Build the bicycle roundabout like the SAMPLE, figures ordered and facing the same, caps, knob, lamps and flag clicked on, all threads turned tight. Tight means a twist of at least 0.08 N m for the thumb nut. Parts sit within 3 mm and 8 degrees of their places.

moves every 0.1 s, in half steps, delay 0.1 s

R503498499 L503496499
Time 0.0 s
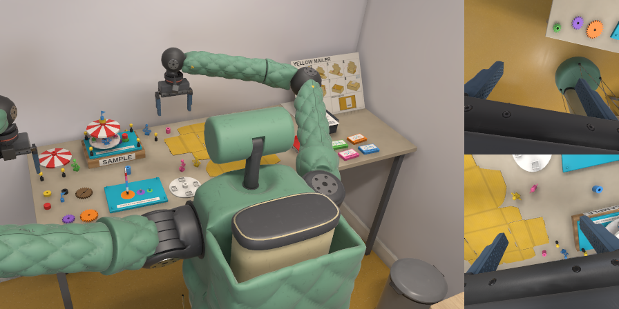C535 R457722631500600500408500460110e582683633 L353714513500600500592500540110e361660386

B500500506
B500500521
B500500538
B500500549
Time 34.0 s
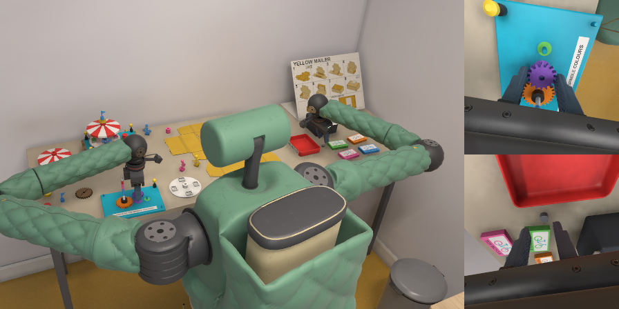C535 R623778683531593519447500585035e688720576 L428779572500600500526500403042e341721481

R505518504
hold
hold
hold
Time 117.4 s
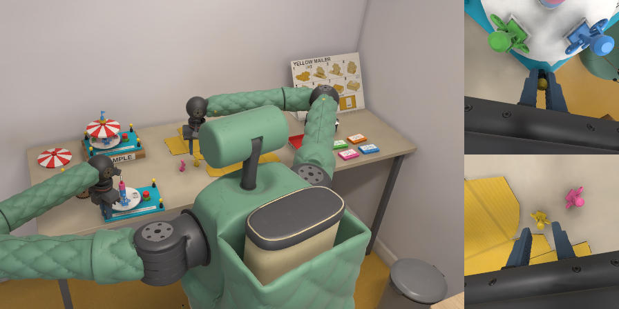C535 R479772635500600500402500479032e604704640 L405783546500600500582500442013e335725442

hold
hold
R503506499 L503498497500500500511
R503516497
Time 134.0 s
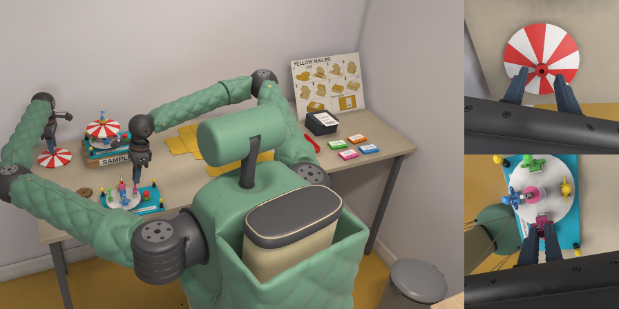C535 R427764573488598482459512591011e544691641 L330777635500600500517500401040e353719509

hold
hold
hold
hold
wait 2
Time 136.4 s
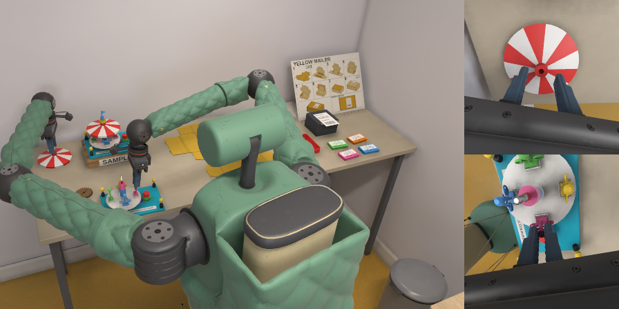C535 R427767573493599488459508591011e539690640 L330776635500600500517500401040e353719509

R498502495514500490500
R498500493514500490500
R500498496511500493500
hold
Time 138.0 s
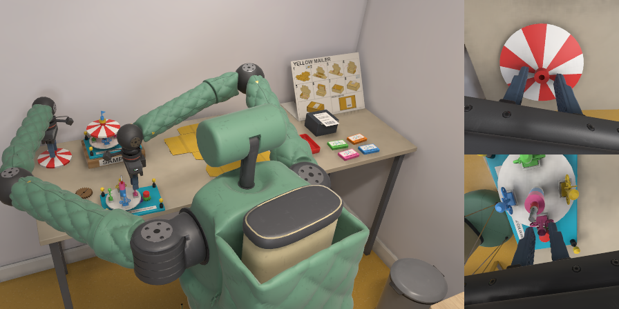C535 R426767571501600500460500592022e530683636 L329782635500600500517500401040e353722509

R546458520500498500509e551492513
R568464530500496500500e573492517 L504496500
R583472536499494502513
R592476539
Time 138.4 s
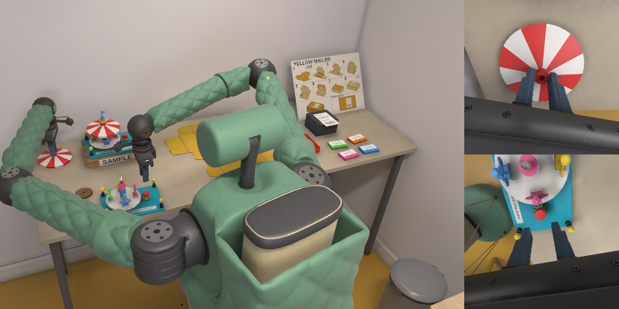C535 R437760576501600501458500591039e541679637 L330782635500600500516500401020e353722509

R591480541500496500500 L503494499
R586482539501494498500e595506510 L503484497
R579482534e590504506 L505470493500498500500
R567482527500498500500e576510503 L517456472500496500500
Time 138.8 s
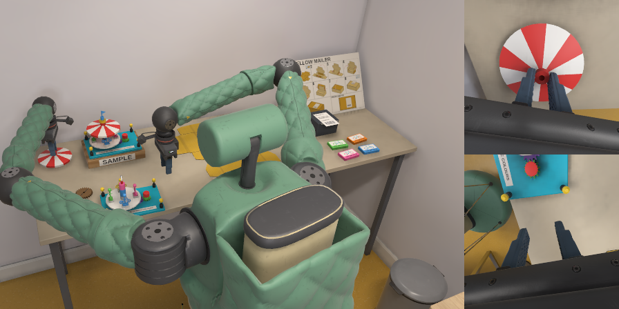C535 R456756585500600501454500589040e564678641 L330780634500600500516500401020e353721509

R554488522500498500500e561512502 L531446447500492500500
R536492514e539508500 L546444423500488500500e470484437
R521494506 L556450408498486499500e466486427
R509494504 L562456399498484499500e467494417
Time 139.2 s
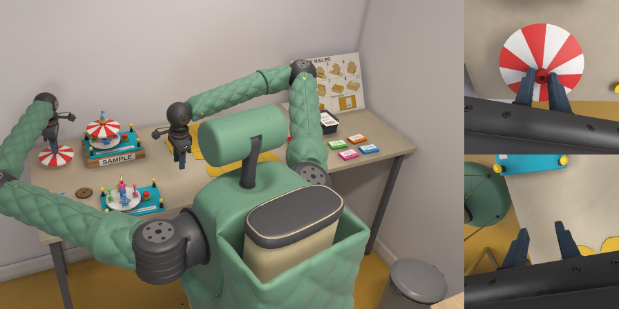C535 R466754589500600500454500589040e579678640 L338770622499600500523500403020e346717497

L564456398499484497500e471494418
R500498500500498500500 L569456402499482497500e478492429
L577456405498480499500e482492435
R503498499500500500500 L585454411498480499500e486492446
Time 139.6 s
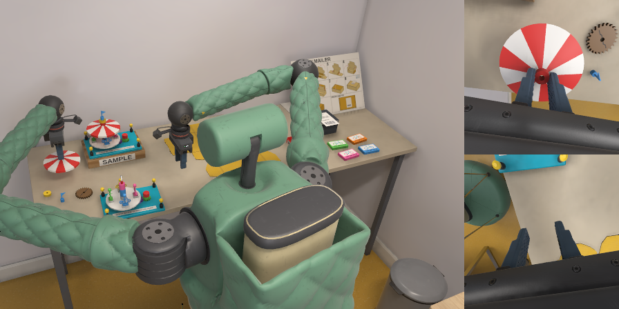C535 R467753590500600500453500588040e580678640 L352761601500600500536500407020e339714477

L591454417498478499500e488492453
L595450429499478497500
L601454436499480497500
L609454443498480499500
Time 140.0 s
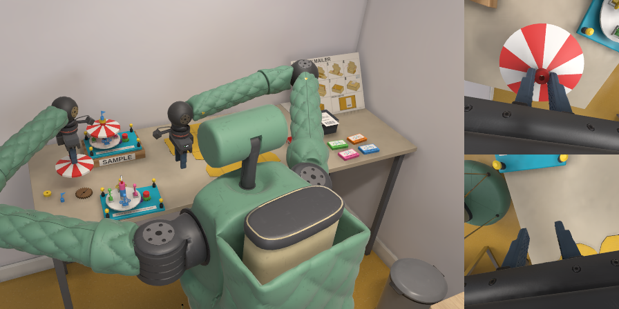C535 R467753590500600500453500588040e580678640 L371752584500600500550500413020e336711464

L615454452500480500500e502482507
L616454459500482500500
L615456462498484499500
L607460466498486499500
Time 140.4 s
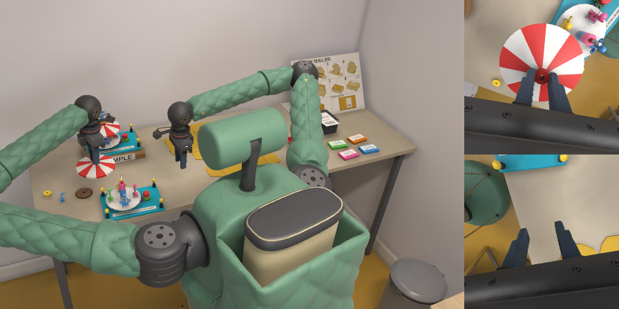C535 R467753590500600500453500588040e580680640 L395743574499600500562501421020e336707463

L595470470499488497500
L576488475499492497500
L554506482500494500500
L532530489e501510513
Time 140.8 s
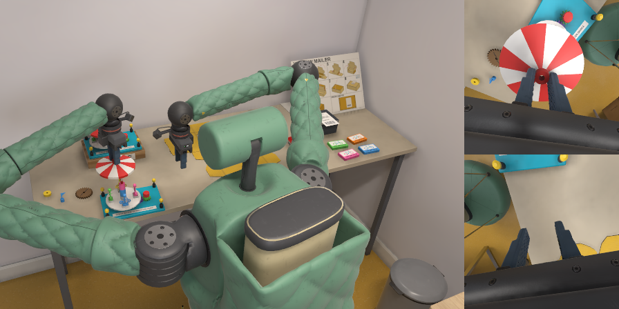C535 R467753590500600500453500588040e580679640 L413739568500600500568500426020e337704469

L515544495
L505538498
L503526499
L500508500
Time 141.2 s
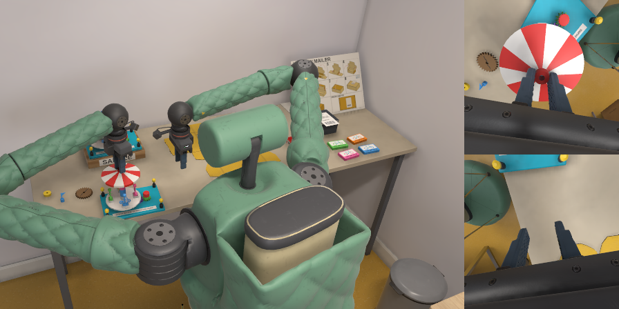C535 R467754590500600500453500588040e580679640 L416746567500600500568500427020e337707470

L503502499
L503498499
hold
hold
hold
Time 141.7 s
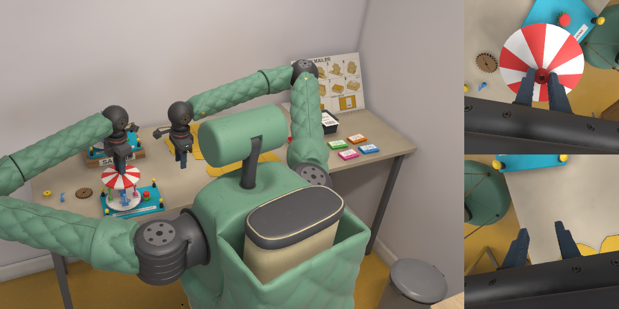C535 R467753590500600500453500588040e580678640 L415748567500600500568500427020e337708470

hold
R501498498 L501498498
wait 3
L503498499
L504500500
L504504500
L503508499
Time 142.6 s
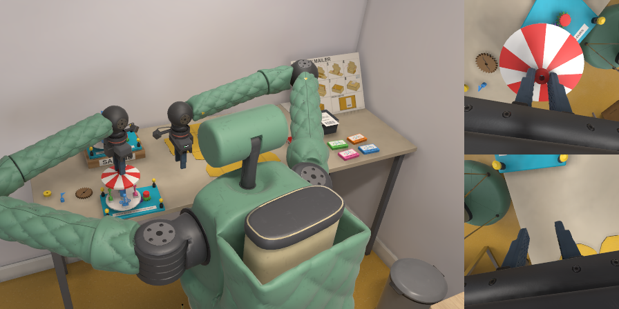C535 R467753590500600500453500588040e580678640 L415749567500600500568500427020e337708470

L501508498
L501508498
L503508499
L503508499
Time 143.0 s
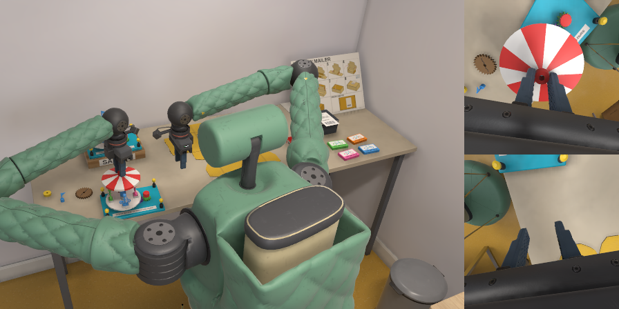C535 R467754590500600500453500588040e580678640 L416751567500600500568500427020e337709470

L503508499
L503510499
L503510499
L501508498
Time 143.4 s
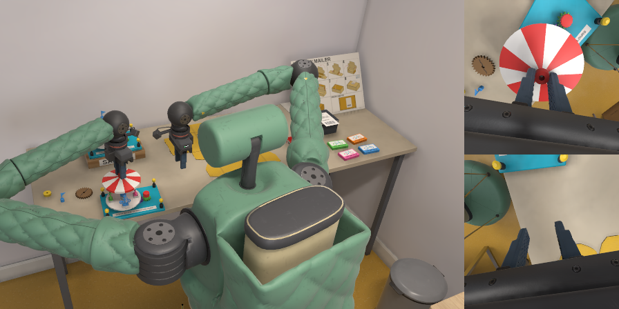C535 R467753590500600500453500588040e580678640 L416753567500600500568500427020e337710470

L501508498
L503508499
L503508499
L503508499
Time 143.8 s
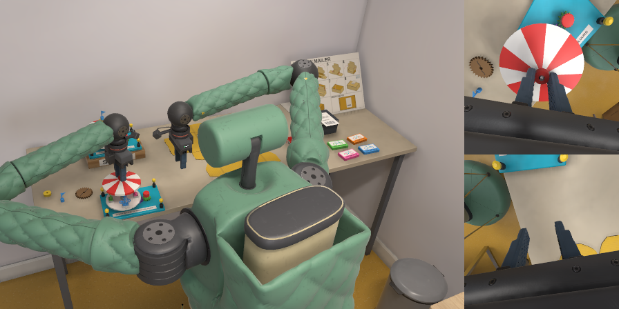C535 R467753590500600500453500588040e580678640 L416756567500600500568500427020e337712470

L503508499
L501508498
L501508498
L503508499
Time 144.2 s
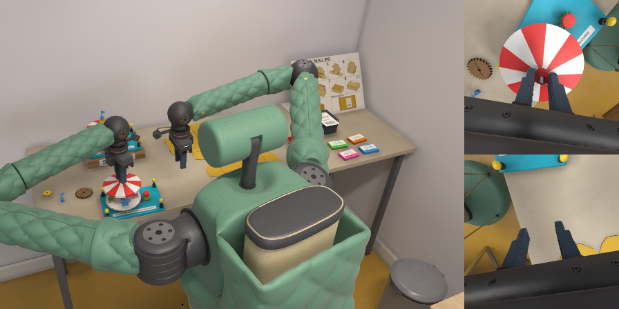C535 R467754590500600500453500588040e580678640 L416758567500600500568500427020e337713469

L503506499
hold
hold
L501498498500502500511
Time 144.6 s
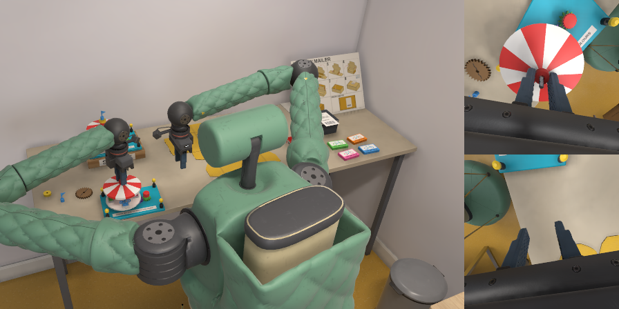C535 R467753590500600500453500588040e580678640 L416760567500600500568500427020e337714469

hold
L502498501500500500500
hold
L503496499
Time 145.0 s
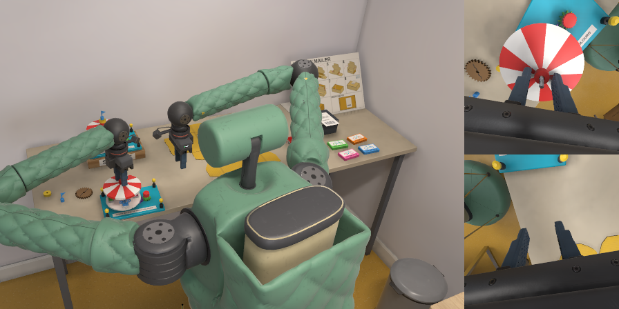C535 R467754590500600500453500588040e580678640 L416760567500600500568500426031e337714469

L501488498
L501476498
L501460498e500482506
L500446500500498500500e500472504
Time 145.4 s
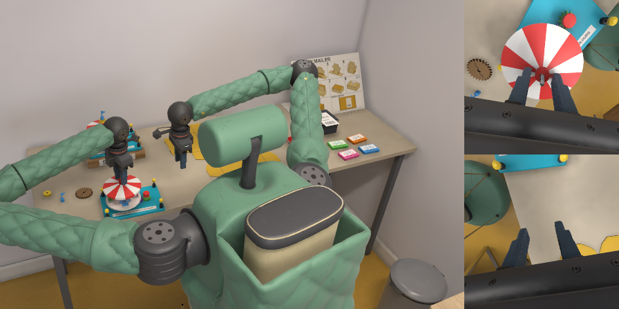C535 R467754590500600500453500588040e580678640 L415758567500600500568500427031e337713469

L484450503500494500500e498480495
L460472504500492500500
L433498507500486500500
L415520509500478500506
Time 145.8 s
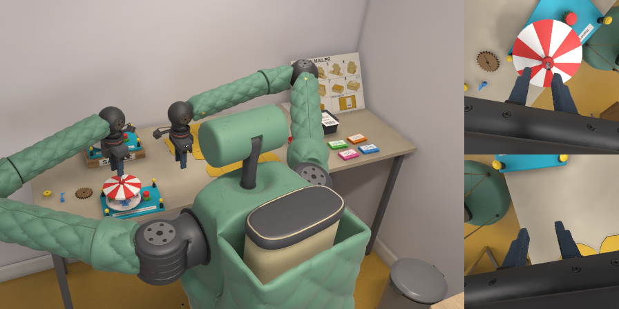C535 R467753590500600500453500588040e580678640 L411749568500600500571500429031e337708467

L406532511500474500500
L402536510500470500511
L404534511499468502500e495514468
L404534511499466502503
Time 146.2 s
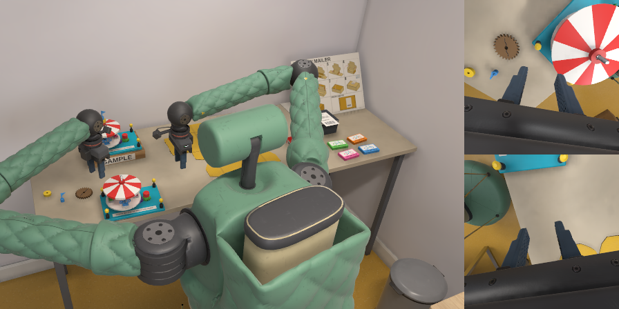C535 R467754590500600500453500588040e580678640 L394755570501600500581499441042e335712458

L406534511502464501500
L408534512502466501500
L405532513499466502500
L406532511499468502500
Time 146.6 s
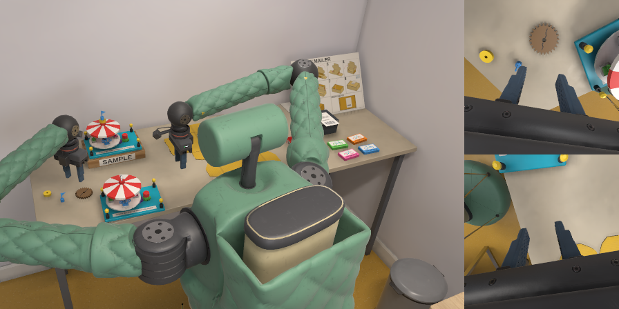C535 R467754590500600500453500588040e580678640 L372763572501600500593499464045e335715451

L408534512501472503500e500512500
L412538512502474501500e500510504
L431538508502480501500e501516513
L451540505499486502500
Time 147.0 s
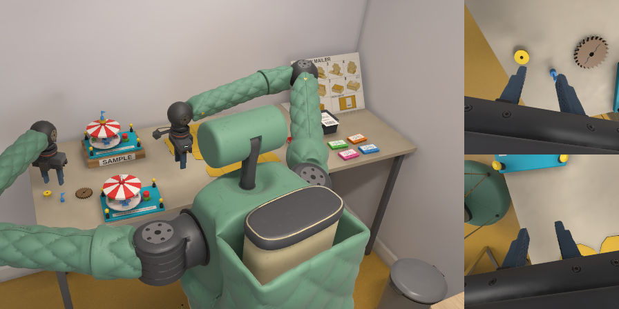C535 R467754590500600500453500588040e580679640 L349773575501600500599499489045e335718449

R503498499 L473538503499492502500
L492526503
L502512501
L504502500
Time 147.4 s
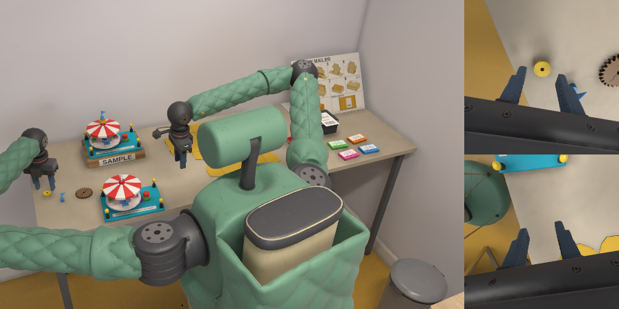C535 R466753590500600500453500588040e580679640 L341781576501600499600499496045e335721450

hold
hold
hold
L502504501
L504514501502498501500
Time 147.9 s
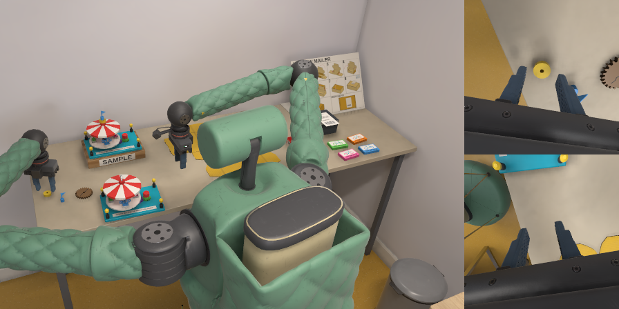C535 R466753590500600500453500588040e580679640 L341782576500600500600499496045e335721450

L504520500
L503520499
L503514499
L502506501500500500460
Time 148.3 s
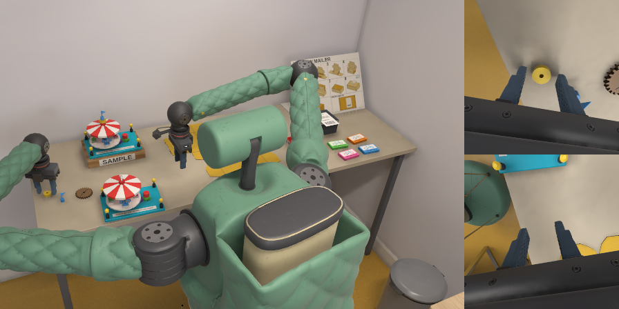C535 R466753590500600500453500588040e580679640 L341786576500600500600500497045e335723450

L502500501500500500460
L503496499500500500460
L503496499500500500460
L503496499500500500490
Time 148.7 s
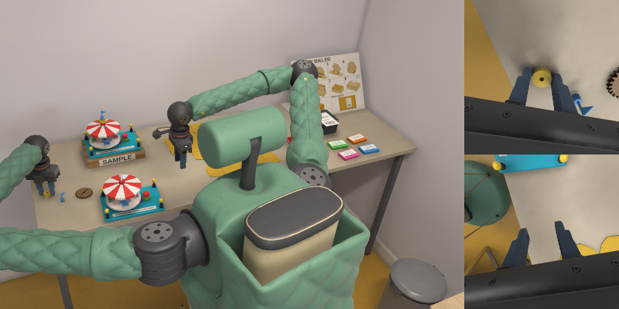C535 R466753590500600500453500588040e580679640 L341788577500600500600500497031e335723450

L503496499499500502490
L503494499501500503490
L504482500
L509468499500496500500
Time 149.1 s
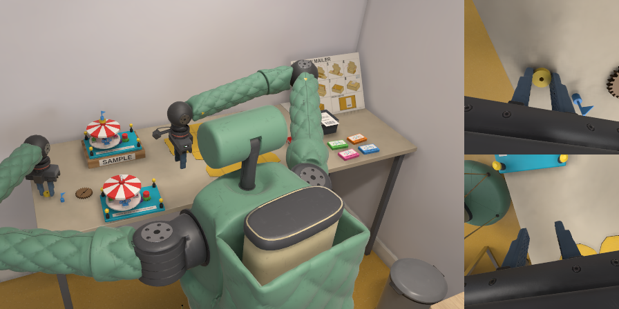C535 R466753590500600500453500588040e580679640 L341788576500600500600500497026e335723450

L527452497500484500500
L552440494500472500500e500484511
L574440490500462500500e501480515
L588440488498452499500e499484513
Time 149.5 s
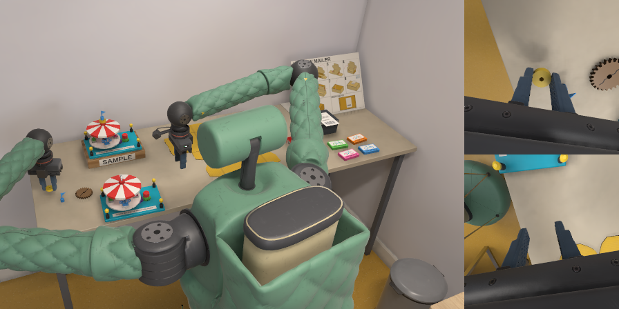C535 R466753590500600500453500588040e580679640 L347779576500600501600500508026e335721449

L592448488499446497500e500490517
L592448490501444498500
L589448491500442500500
L588452488498440499500
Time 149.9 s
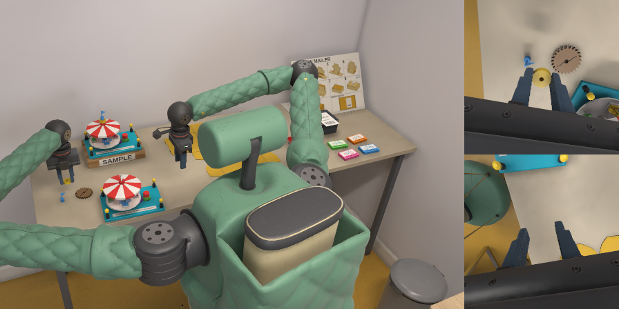C535 R467753590500600500453500588040e580679640 L366767573500600501589500546026e335716451

L586454488499438497500
L587450490501438498500e504484536
L590450489500440500500e505480538
L592448488500440500500e505482543
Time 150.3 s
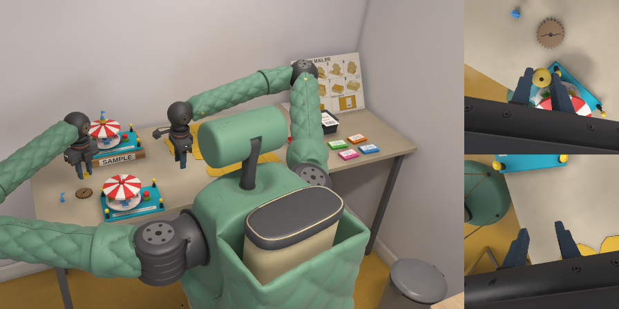C535 R466753590500600500453500588040e580679640 L384757571500600501560499580026e335713455

L592448488500444500500e506478545
L592450488500448500500
L585460490501458498500
L571472493501470498500
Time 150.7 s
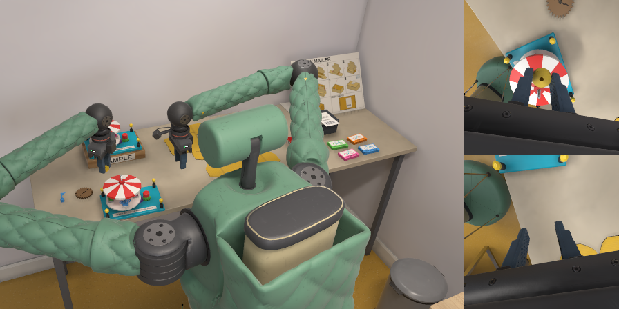C535 R467754589500600500453500588040e580679640 L404747569499600501521500598026e336707464

L552498492498478499500
L532518495498486499500
L514524497
L505518498
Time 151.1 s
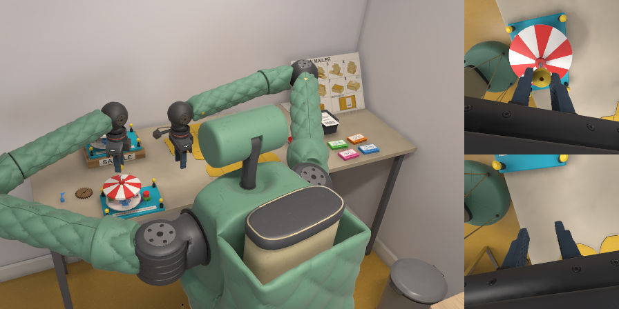C535 R467753590500600500453500588040e580679640 L415746567500600500504500600026e337706470

L501510498
hold
L502498501
hold
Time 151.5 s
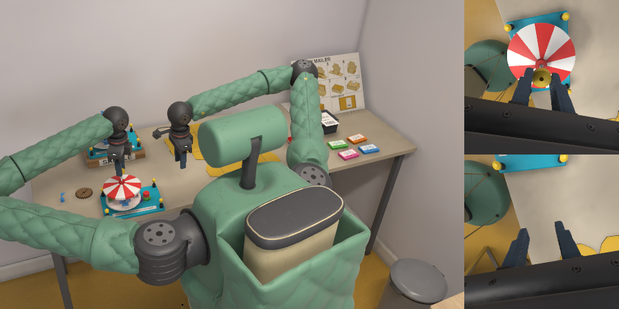C535 R467753590500600500453500588040e580679640 L416749567500600500504500600026e337708470

L503498499
hold
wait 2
L501498498
L501502496
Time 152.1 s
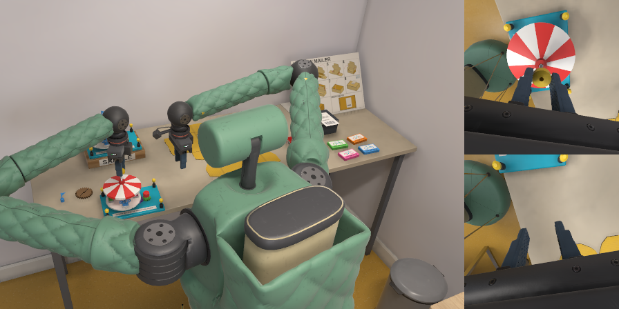C535 R467753590500600500453500588040e580679640 L416749567500600500504500600026e337708470

L501506496
L501508498
L501508498
L501508498
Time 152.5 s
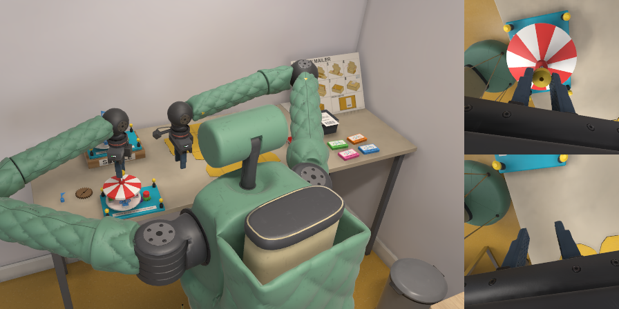C535 R467753590500600500453500588040e580679640 L416751567500600500504500600026e337709470

L501508498
L503510499
L503510499
L503510499
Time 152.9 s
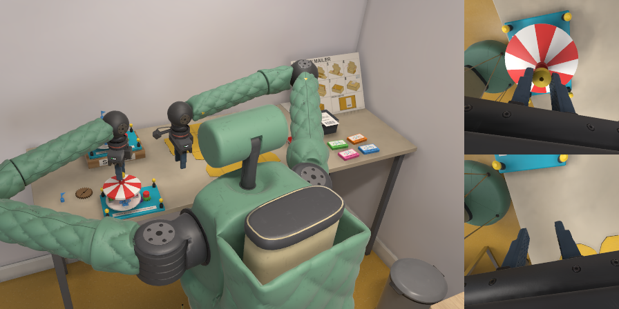C535 R467753590500600500453500588040e580679640 L416754567500600500504500600026e337710470

L503508499
L503508499
L501506498
hold
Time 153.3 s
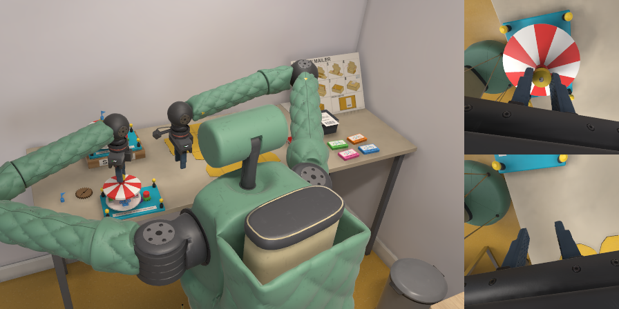C535 R467753590500600500453500588040e580679640 L416756567500600500504500600026e337712470

hold
hold
L502498501500546500506e499500504
L502498501500592500500
L503500499500606500500
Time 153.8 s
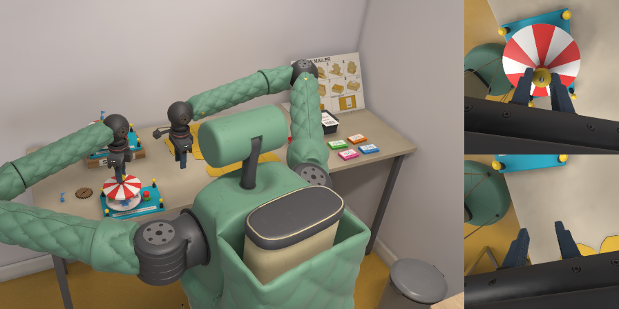C535 R467753590500600500453500588040e580679640 L416756567500600500518500598026e337711469

L503500499500608500500e500508504
L503502499499610502500
L503502499499610502500
L503502499500612500500e500508504
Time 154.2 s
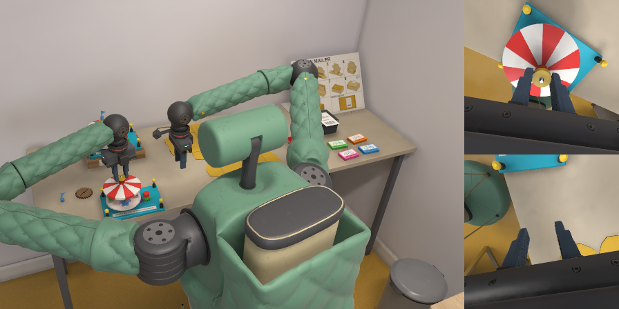C535 R467753590500600500453500588040e580679640 L416756567500600500584500555026e337712470

L503502499500608500500
L503502499500612500500
L503502499499612502500
L503502499499612502500e502504507
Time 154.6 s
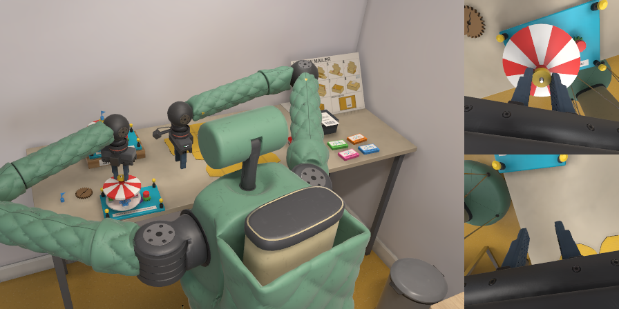C535 R467753590500600500453500588040e580679640 L416756567500600500597500474026e337713470

L503502499500612500500
L503502499500610500500
L501502498500612500500
L501502498499612502500e500510504
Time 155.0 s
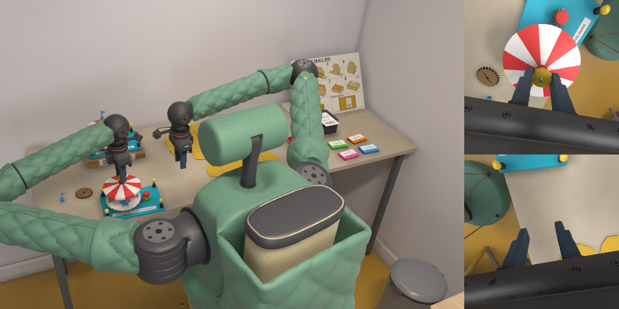C535 R467754590500600500453500588040e580678640 L416756567500600501546501411026e337714470

L501502498499610502500
L503502499499608502500e502506507
L503502499500610500500
L503502499500612500500
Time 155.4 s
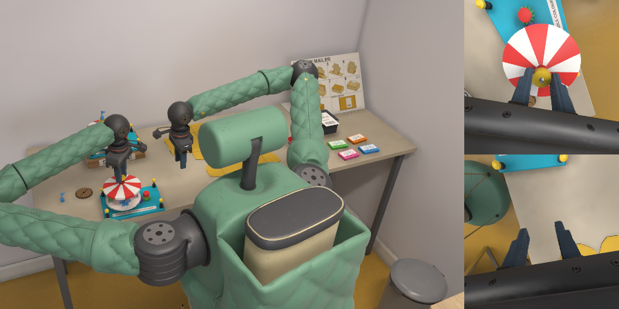C535 R467753590500600500453500588040e580679640 L416757567499600500466500406026e337714470

L501502498500612500500e501508503
L501502498500612500500
L501502498499610502500
L501500498499612502500e500508504
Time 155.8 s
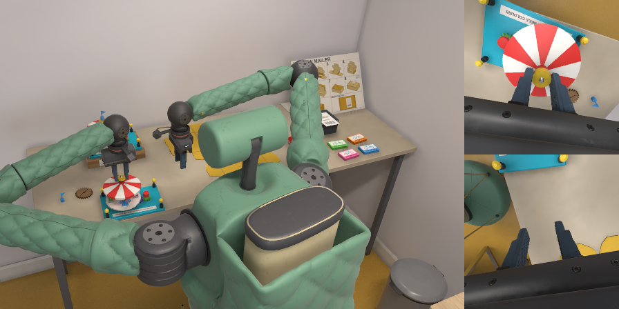C535 R467753590500600500453500588040e580679640 L416757567500600501407500463026e337715470

L503498499500594500510
L503498499500520500500
L503496499500436500500e500500504
L503496497500398500500
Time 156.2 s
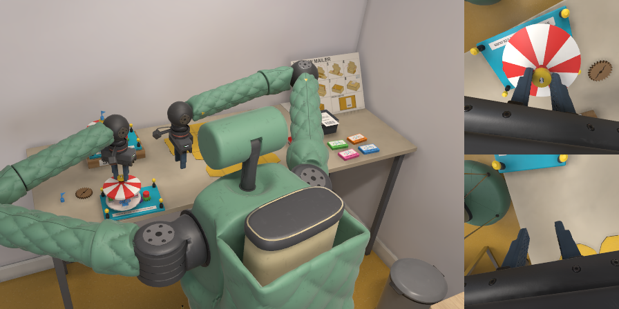C535 R467753590500600500453500588040e580679640 L416757567500600501402500518036e337716470

L503496497500390500500e499496502
L503498499500392500500
L502496501500394500500
L503498499500392500500
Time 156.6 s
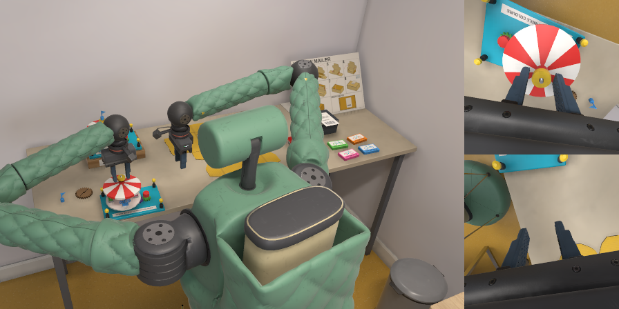C535 R467753590500600500453500588040e580679640 L416757567500600501419500442036e337714470

L501496498500392500500e499498502
L501496498500392500500
L503496499500390500500
L503498499500392500500
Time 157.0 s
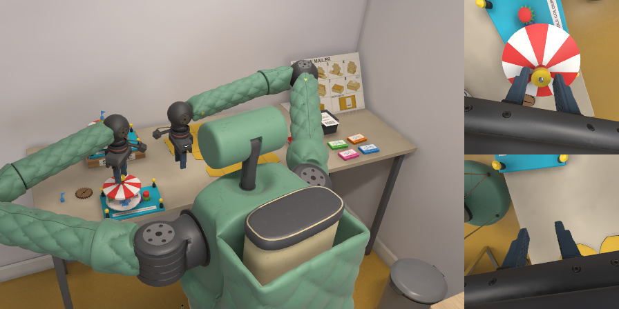C535 R467754590500600500453500588040e580679640 L416756567500600500487500401036e337714470

L502498501500392500500e500496504
L502498501500392500500
L503496499500392500500
L501500498500392500500
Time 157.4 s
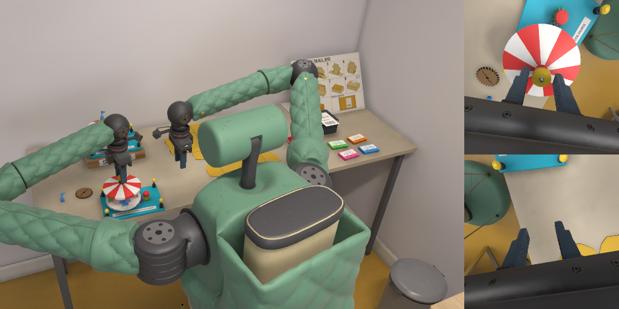C535 R467753590500600500453500588040e580678640 L416756567500600500563500422036e337713470

L500496500500390500500e499500502
L503496499500392500500
L503496499502394501500
L501498498502392501500e502500505
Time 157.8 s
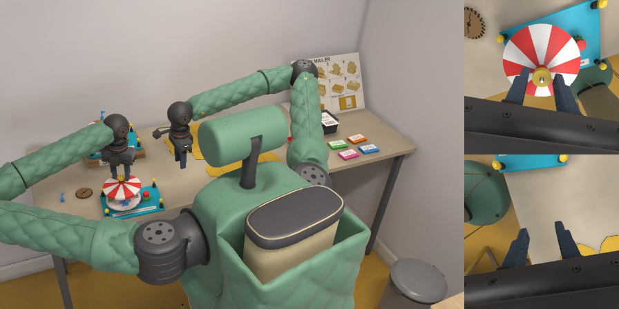C535 R467753590500600500453500588040e580678640 L416756567500600500600500493036e337712470

L501498498500390500500
L503498499501390498500
L503496499501392498500e500498504
L501498498500390500500
